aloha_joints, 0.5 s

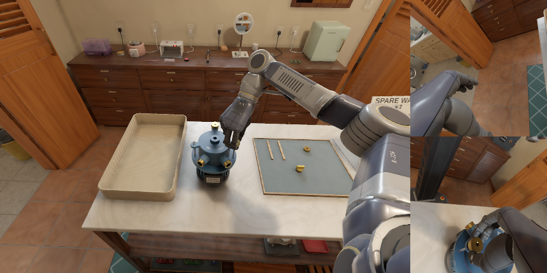R joints 37 87 -82 60 121 -104 -100, 485 -188 208, 0 0 -100, -62 78 0, 20, tips 14 28 124, 24 63 125, 6 62 125, -10 42 56, -22 41 51. L joints 95 86 -58 113 77 -91 32, 378 441 308, 0 0 -100, -94 -35 -1, 96, tips 15 12 123, 21 -106 124, 4 -106 125, -13 -107 122, -28 -104 102. Torso joints 631. Base. Head -12 45. Camera 100 -3 641, 70 -15 -70, -21 -98 1
[1.665, 1.502, -1.015, 1.969, 1.336, -1.583, 0.567, 1.00, 0.015, 0.012, 0.123, 0.021, -0.106, 0.124, 0.004, -0.106, 0.125, -0.013, -0.107, 0.122, -0.028, -0.104, 0.102, 0.653, 1.521, -1.436, 1.043, 2.106, -1.821, -1.746, 0.21, 0.014, 0.028, 0.124, 0.024, 0.063, 0.125, 0.006, 0.062, 0.125, -0.010, 0.042, 0.056, -0.022, 0.041, 0.051, 0.631, 0.000, 0.000, 0.000, -0.207, 0.787]

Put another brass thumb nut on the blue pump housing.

[1.663, 1.505, -1.012, 1.969, 1.338, -1.585, 0.569, 1.00, 0.015, 0.012, 0.123, 0.021, -0.106, 0.124, 0.004, -0.106, 0.125, -0.013, -0.107, 0.122, -0.028, -0.104, 0.102, 0.729, 1.517, -1.439, 1.129, 2.122, -1.707, -1.586, 0.05, 0.016, 0.040, 0.121, 0.023, 0.058, 0.123, 0.006, 0.057, 0.123, -0.010, 0.042, 0.056, -0.021, 0.041, 0.051, 0.631, 0.000, 0.000, 0.000, -0.208, 0.787]
